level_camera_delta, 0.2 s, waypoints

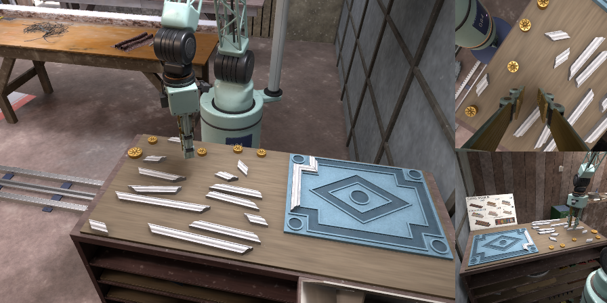R -122 685 844, 3 100 -1, 28 -2 -96, 33. Base. Camera 786, 1 64 77, 100 -1 0

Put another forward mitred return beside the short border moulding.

R443501516502520503500 B500500500
